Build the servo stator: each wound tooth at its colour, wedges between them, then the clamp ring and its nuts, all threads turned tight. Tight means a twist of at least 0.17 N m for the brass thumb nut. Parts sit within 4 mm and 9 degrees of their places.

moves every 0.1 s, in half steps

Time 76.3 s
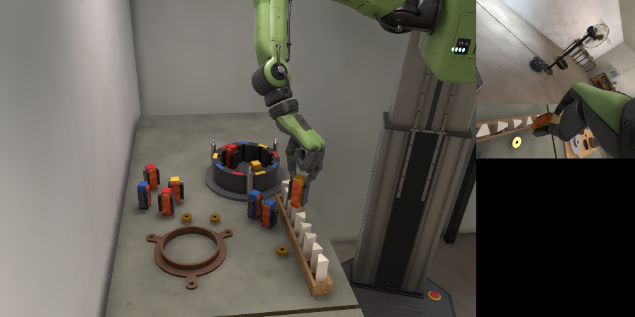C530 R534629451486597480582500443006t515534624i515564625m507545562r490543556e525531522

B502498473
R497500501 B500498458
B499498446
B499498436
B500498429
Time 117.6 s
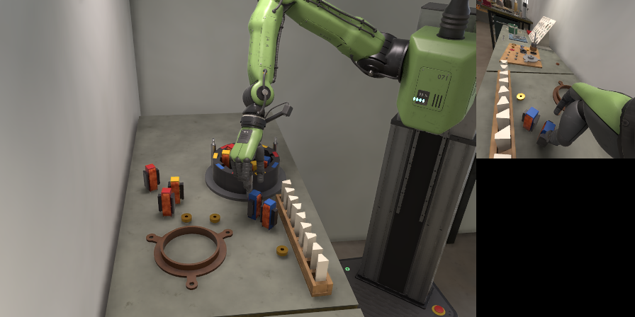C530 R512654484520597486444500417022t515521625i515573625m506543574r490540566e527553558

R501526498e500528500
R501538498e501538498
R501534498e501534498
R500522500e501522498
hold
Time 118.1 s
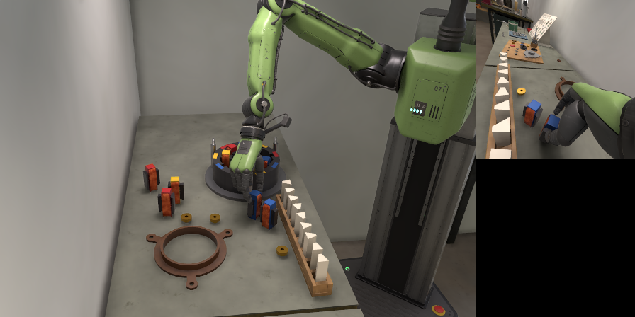C530 R512662484520597486444500417022t515521625i515573625m506543574r490540566e527560558

hold
hold
hold
Rt500506500i500496500
Rt500507500i500495500
hold
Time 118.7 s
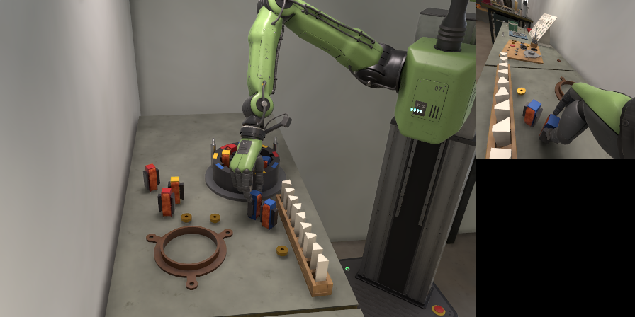C530 R512662484520597486444500417015t515526625i516570626m506543574r490540566e527561558

Rt500505500i500495500
Rt500505500i500495500
Rt500505500i500495500
Rt500506498i500493498
Rt500507498i500492498m500500498r500500499
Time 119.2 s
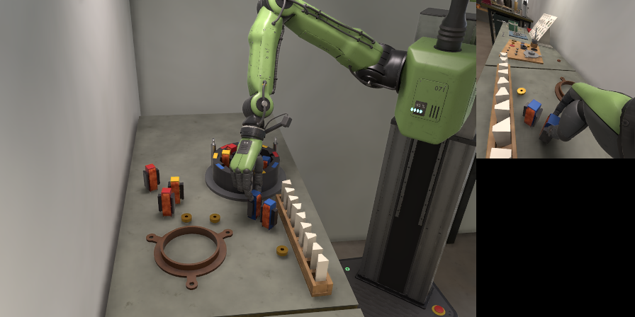C530 R512662484520597486444500417008t515530625i515564625m506543574r490540566e527560558

Rt501509497i501491497m500500497r500500498
Rt501511498i501490498r500500497
Rt501512497m500500497
Rt501513496i502489497m500500497r500500497
Rt501514496i502487496m500500497r500500497
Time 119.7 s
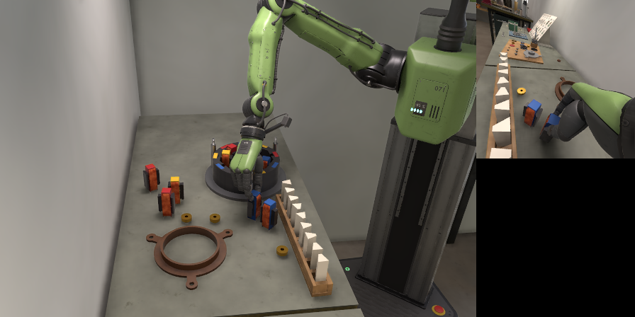C530 R512662484520597486444500417008t515531624i516564625m506543570r490540562e527560558

Ri502486496m500500497
Rt502516495i502485495m500500497r500501498
hold
Rt502519494i502484495m500500497r500501498
Rt503520493i503483494r500501498
hold
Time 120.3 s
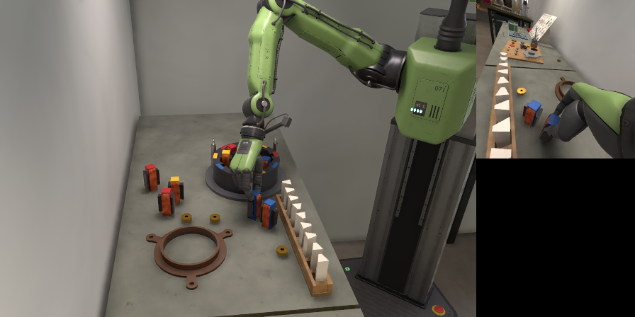C530 R512662484520597486444500417007t514531625i516563625m506544565r490542558e527560558

Ri502482494m500501498r500501498
hold
R500492500e500492500
R500480500e500480500
R500464500t503521493i503480493r500501499e500466500
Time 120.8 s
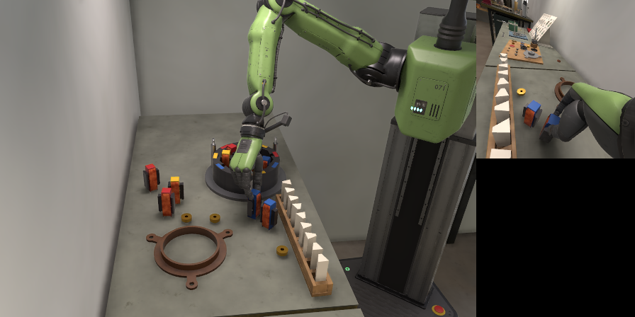C530 R512661484520597487444500417007t515532624i515563625m506545563r490543557e527559557

R502452501t504525490i505476490e501458503
R502440501t504527489i505474489e502452507
R500440500t504528488i504473488e502452507
R499446502t506528488i500471487r500499501e501454503
R501452503t507530487m500500501e500454500
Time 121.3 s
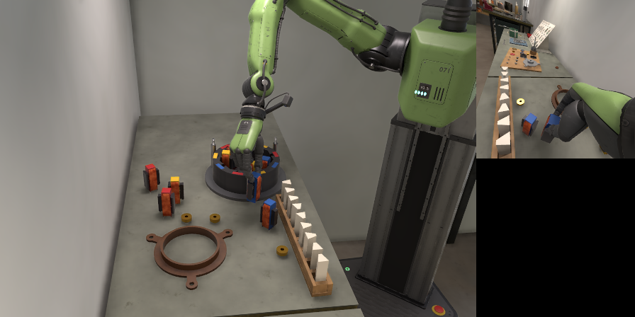C530 R512647484520597485445499417006t514532624i515563625m506544563r490543556e527546559

R501452503t507531487i506470487e500454500
R501450503t505532486i505469486r500500501e501454498
R501450503t505533485i506468485e501454498
R501450503i507467484e500454500
R501452503t505534483i507466483e501454498
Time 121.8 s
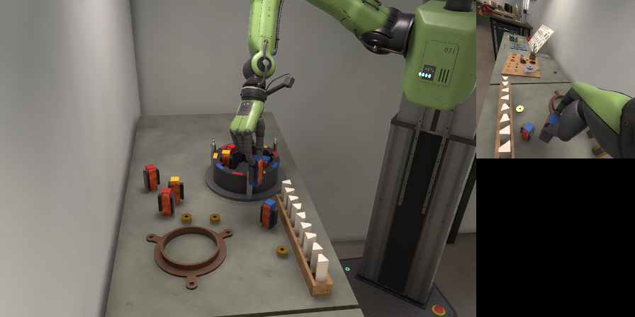C530 R512634484520597485445499417006t516533624i515563625m506544564r490543557e527534559

R501454503t505535483e501454496
R502464501t505536482i507465482r500500499e499458491
R502478501t505537482i508463481e499474491
hold
Rt505538480i508462479m500501499
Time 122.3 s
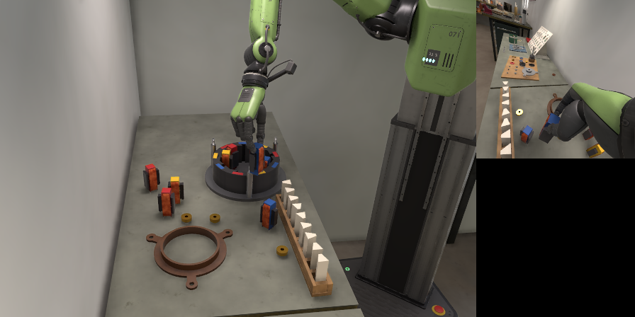C530 R512627484520597487444500417006t516533624i515563625m506544564r490543556e527526558

hold
hold
hold
B500500496
B500500484
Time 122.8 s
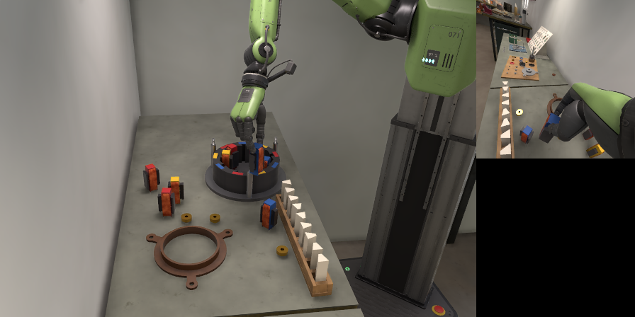C530 R512627484520597486444500417006t515533624i515563625m506545563r490543556e527526558

B500500465
R499498504 B500500448
B500500440
B500500440
B500500447
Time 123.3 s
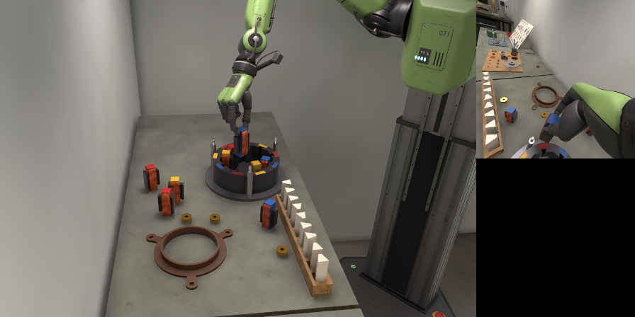C530 R502627510517597483430500428006t515533624i515563625m506545563r490543556e531526580

B500500462
B500500481
hold
R500498494
hold
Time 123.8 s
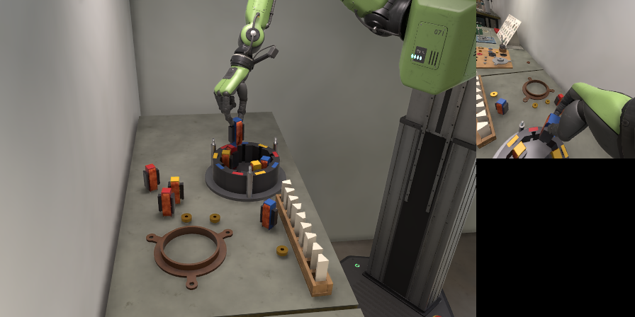C530 R500627520516597482425500434006t515533624i515563625m506545563r490543556e533526588

hold
R502498501
hold
hold
hold
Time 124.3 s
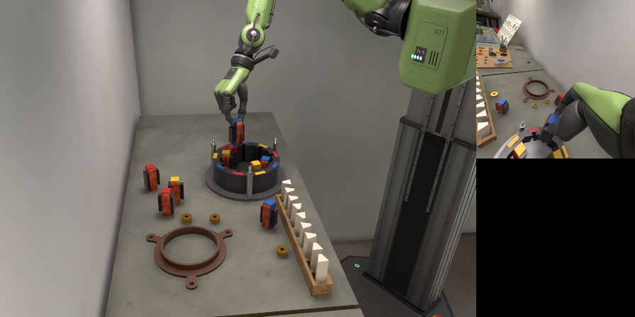C530 R500627520516597482425500434006t515533624i515563625m506545563r490543556e533526587

R492508505499508502500
R484518513499514502500
R479522516499518502500
R479520516499518502500
R488512508
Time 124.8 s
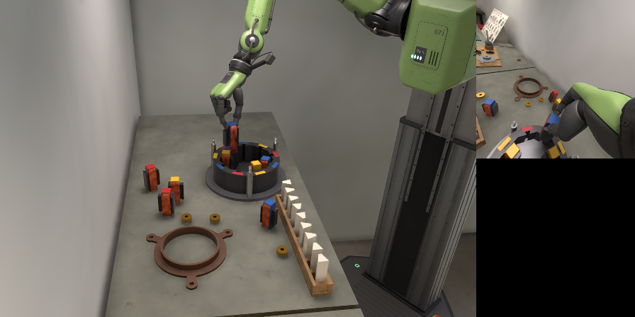C530 R496632523512597479418498443006t515533624i515563625m506545563r490543556e532529588

hold
hold
hold
R500498500500502500500
hold
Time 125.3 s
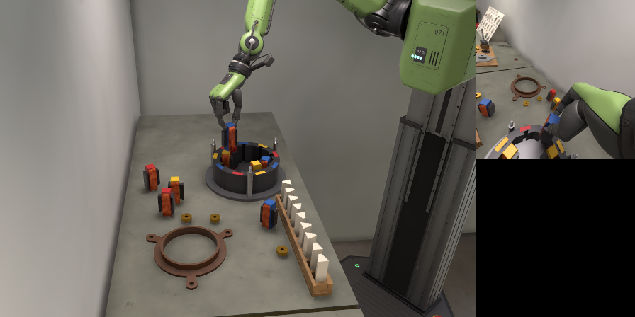C530 R496632523512597479417498444006t515533624i515563625m506545563r490543556e531530588

hold
Ri508461478
hold
R501508498e501510498
R501524498e501526498
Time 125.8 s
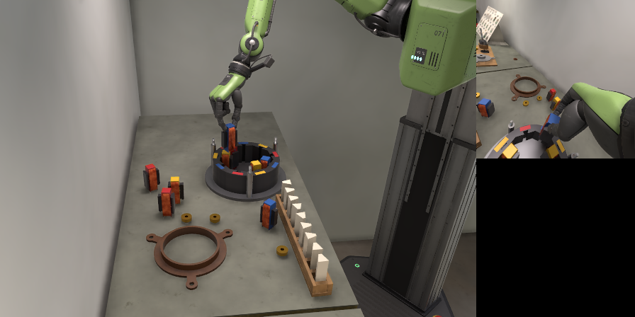C530 R496634523512597479417498444006t515533624i516563625m506545563r490543556e531530588

R501538498e499538497
R501542498e499542497
R501538498e502540501
R501524498e501528503
hold
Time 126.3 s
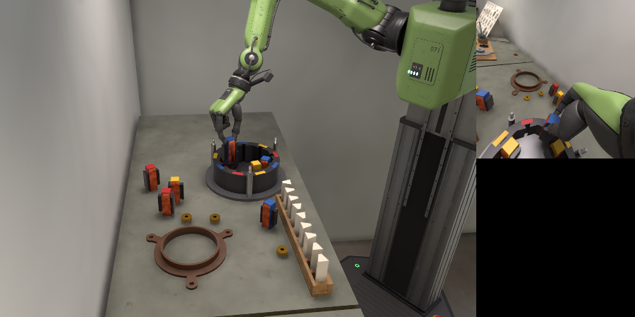C530 R496643523512597479417498444006t515533624i516563625m506545563r490543556e531540588

R500496500
hold
hold
hold
R501508498504502501500
R501514498506506502500
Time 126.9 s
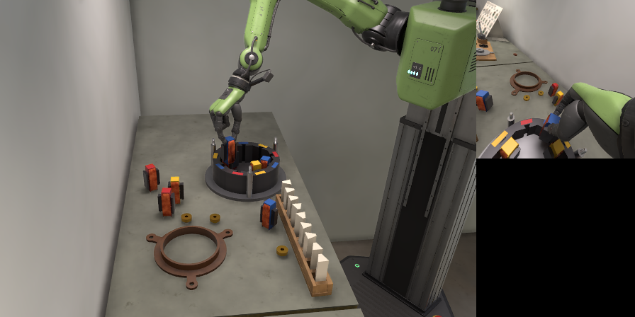C530 R496644523511597480417498445006t515533624i516563625m506545563r490543556e531540587

R503510499
hold
R500498500
R500498500
hold
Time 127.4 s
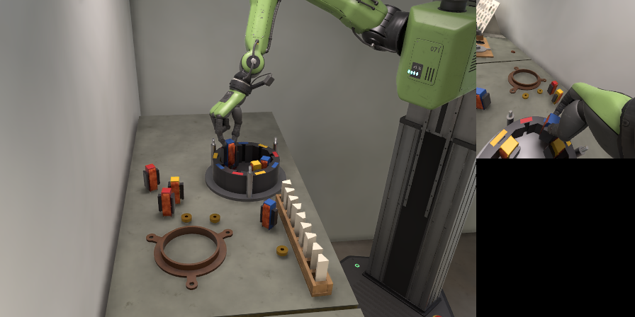C530 R496645523510598481416498446006t515533624i516563625m506545563r490543556e531540585

hold
R501500498
R500502500
R500504500e501508503
R501506498e501512503
